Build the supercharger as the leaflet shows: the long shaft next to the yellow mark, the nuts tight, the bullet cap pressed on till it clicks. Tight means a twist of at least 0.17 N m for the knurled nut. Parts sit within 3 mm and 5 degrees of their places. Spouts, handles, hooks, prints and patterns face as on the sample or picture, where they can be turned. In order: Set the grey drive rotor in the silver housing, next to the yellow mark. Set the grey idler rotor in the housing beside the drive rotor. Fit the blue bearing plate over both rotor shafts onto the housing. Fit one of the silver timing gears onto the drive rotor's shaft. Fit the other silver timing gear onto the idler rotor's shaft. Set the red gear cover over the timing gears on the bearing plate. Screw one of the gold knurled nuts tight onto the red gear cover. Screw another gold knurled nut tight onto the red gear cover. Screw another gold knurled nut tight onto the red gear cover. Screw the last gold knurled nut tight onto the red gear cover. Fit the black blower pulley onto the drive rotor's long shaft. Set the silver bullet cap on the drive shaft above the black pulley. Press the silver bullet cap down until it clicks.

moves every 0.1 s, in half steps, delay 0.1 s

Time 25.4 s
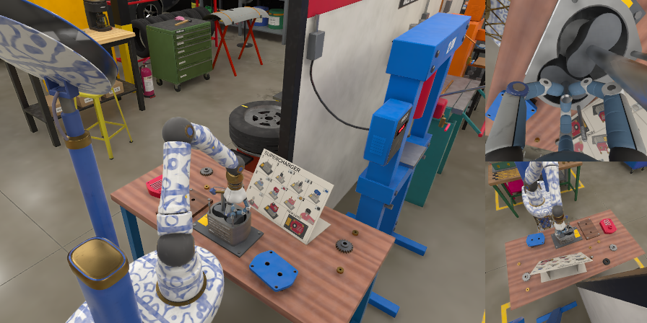C533 R493742523499600502557499582010t500487632i511507633m489506633e453622481

hold
R501500498t500509493i486492489m514493489
Rt500501500i499500500m501500500
Rt500499500i501500500m499500500
R500498500t500498500i501501500m498501500
Rt500498499i501501499
Rt500498499i502501499m498501499
Rt500493500i506504499m494504500
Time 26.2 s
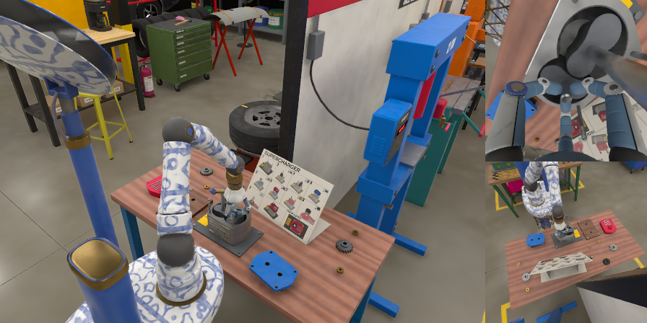C533 R493742524499600502557499582015t500484633i513508634m487507633e453622481

Rt500494500i505503499m495503500
Rt500496500
R500498500
R500484500t500501500
R501464498
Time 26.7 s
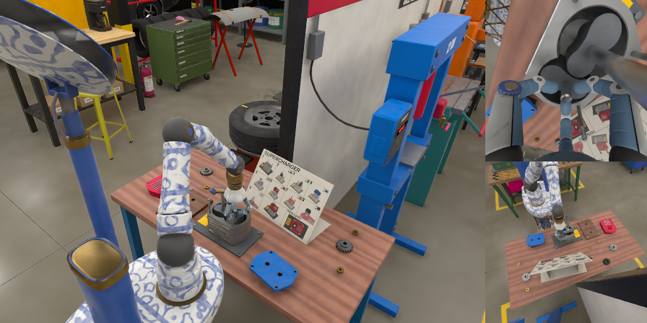C533 R493742524499600502557499582027t500478632i518511632m482510633e453622481

R507434499500490500500
R515412500500478500500
R536406498498472499500
R558412497498468499500
R581430489498466499500
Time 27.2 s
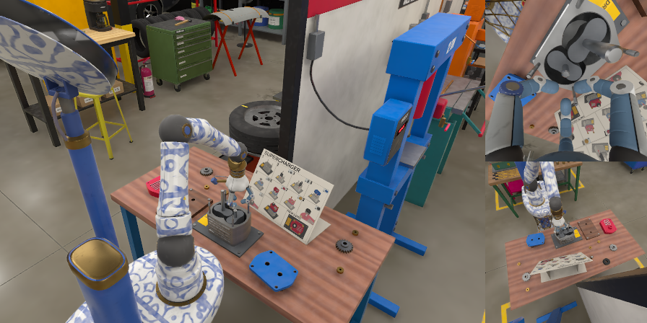C533 R497725523499600502546499589026t500479632i519511632m482510633e453616472

R594450480498466499500e538502497
R599474469498466499500e541508505
R599492458499466497500e548510505
R592510444499466497500e550508500
R583522434500466500500e550508495
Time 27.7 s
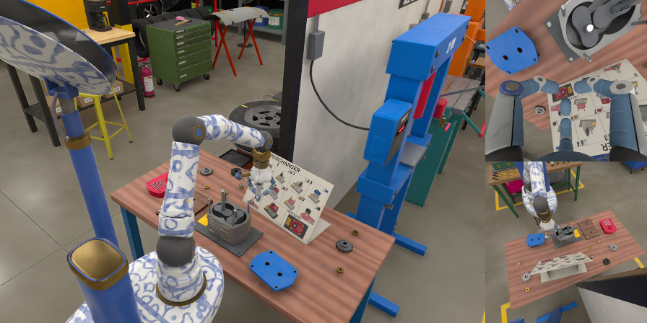C533 R520714518499600501517499599027t500479632i519511632m482510633e464616471

R566536424500466500500
R552546416498466499500
R536552411499466497500
R524556410499466497500
R511560409498466499500
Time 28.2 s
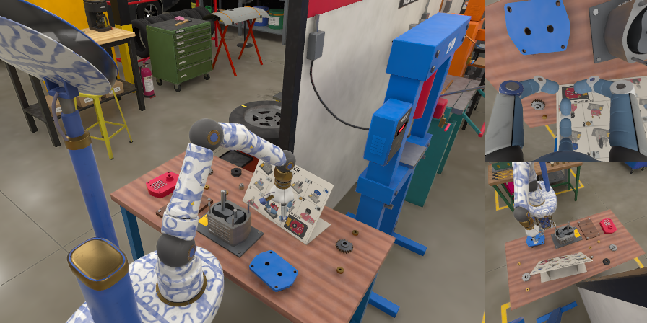C533 R537724498499600501486499599027t500479632i519511632m482510633e476617468

R502562409498466499500
R494566414498466499500
R488568418500466500500
R483570429500466500500
R483566443498466499500e540516493
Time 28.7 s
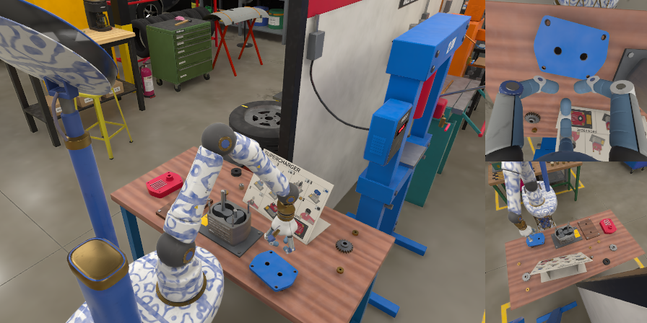C533 R538741475499600501456499590027t500479632i519511632m482510633e486617462

R489552465498466499500e533516499
R494536484498468499500
R498518495500480500500
R498504499500492500500
hold
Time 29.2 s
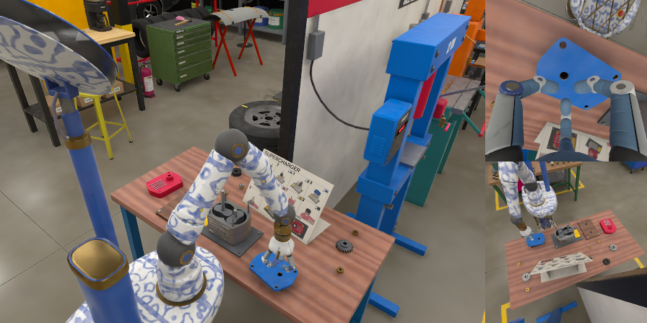C533 R535753466499600500434499575027t500479632i519511632m482510633e494621460

hold
R502500501t500499501i500500501m500501500
Rt500488507i509505507m490506507
Rt500459512i535520514m465521513
Rt500435505i561535505m438536505
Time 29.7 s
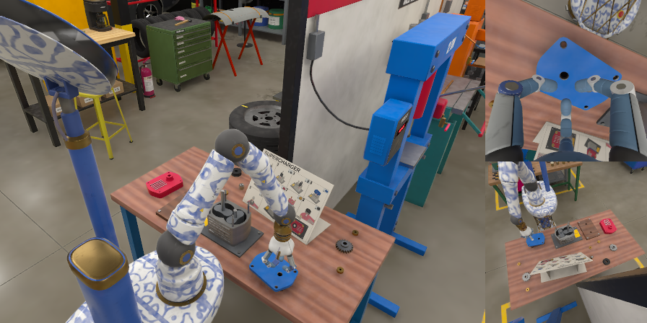C533 R535753466499600500433500574037t500473637i523513637m477513637e494621460

Rt500430491i566538489m434538489
Rt500451484i547527482m453527482
Rt500475487i524514485
Rt500489492
hold
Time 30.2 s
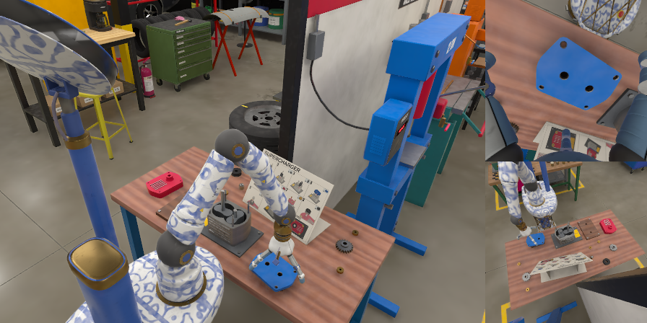C533 R535753466499600500433500574142t500394630i594554630m406554630e494621460

R500502500t500504504i497498502m503498502
R500516500t500511510i491495506m509495506
R499530502t500512510i489494508m511493509
R499542502t500511508i489494508m511494508
R501546503i490494508m508495507
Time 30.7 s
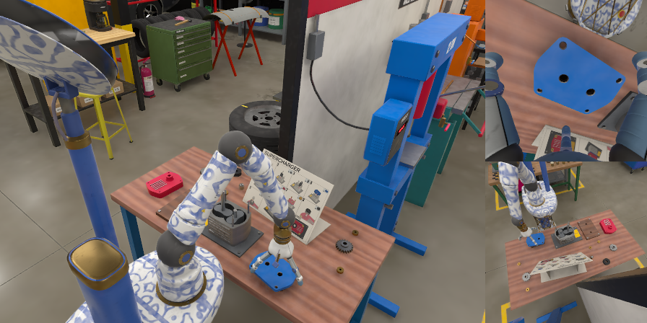C533 R535757466499600500433500574142t500402637i587550635m414549636e496623461

R499542502t500505503i494497504
R500532500t500501500i499499501m502499501
R498516499t500506503i492495504m509495504
Rt500500501i499499501m501500500
Rt500502501i495497503m506497503
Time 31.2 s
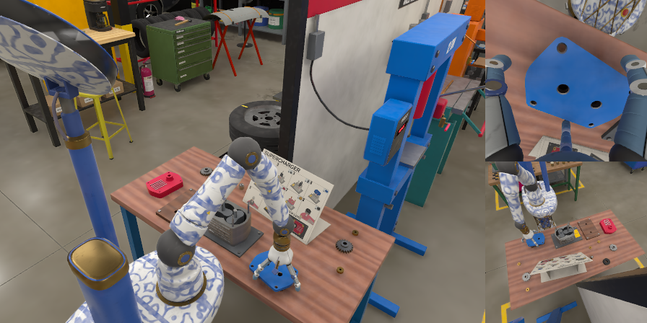C533 R535766467499600500433500574142t500410641i577545642m424544642e503629462

R500500500t500508503i488493505m514492506
Rt500504503i498499502m501499502
Rt500507504i496498503m502498502
Rt500507503i497499502
Rt500510502i496498502
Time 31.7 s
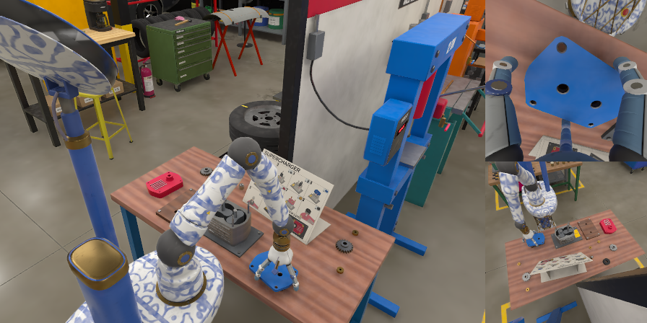C533 R535766467499600500433500574142t500416645i572542645m428541646e503628462

Rt500509501i503502498m498502499
Rt500508500i504502498m498502499
Rt500509500
Rt500508500i502501499
Rt500504500
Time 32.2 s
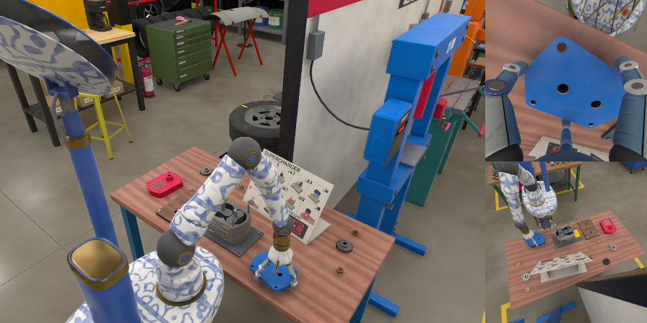C533 R535766467499600500433500574142t500430647i575543644m427542645e503628462

Rt500506503i484491506m517490506
Rt500519503i465480508m536479507
Rt500533501i450471504m551470503
Rt500533499i453474503m549474502
R500500500502500501500i453477503m548478502
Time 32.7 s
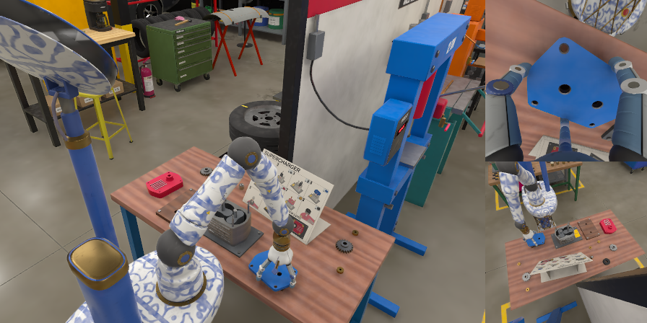C533 R535765467499600500433500574130t500436649i569536647m432534648e502628462

Ri452480502m549480501
hold
Rm549480501
hold
hold
R500496500i451481502m550480501
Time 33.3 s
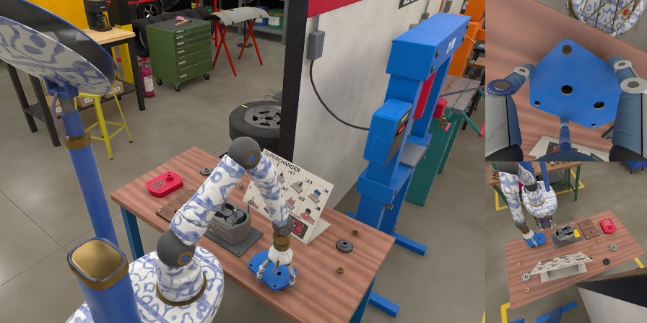C533 R535765467500600500433500574128t500439649i569535647m432535648e502628462

R500486500
R499464502
R498438504502498501500
R491408511502496501500t500526499i450481502m551481501
R484390521502494501500e415444485
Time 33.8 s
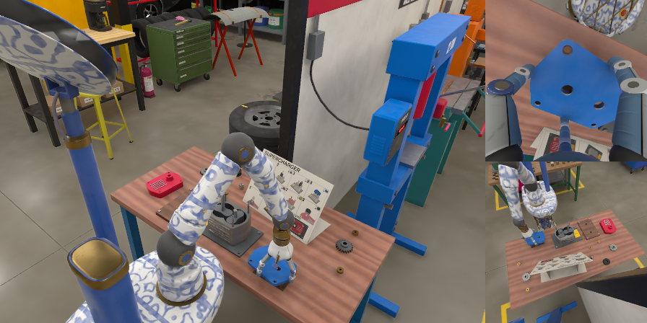C533 R535757467500600500432500574127t500439649i569536647m433535648e498624461

R475388533e409448483
R468396543499496502500i449481501m552481500e419456476
R462402553499494502500
R455408563
R450418570502496501500
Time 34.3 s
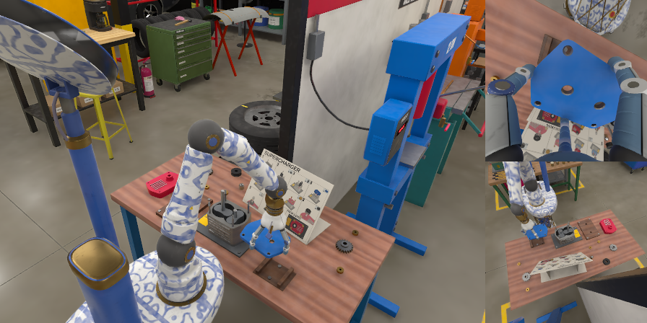C533 R527730478500600499429500570127t500440649i569536647m432535648e476611455

R448428575502494501500t500524499i448481501m553481500
R443438580
R441444586501496503500
R438454587501494503500
R436462588t500523499i447481501m554482500
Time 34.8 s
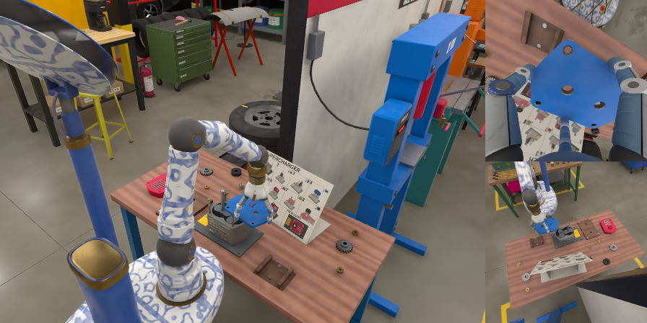C533 R512714498500600499426501568127t500440650i569536647m432535648e465607450

R434472591504494502500
R434480591504494502500
R441496581502494501500i447482501m555482499
R451508568
R467516545503496503500
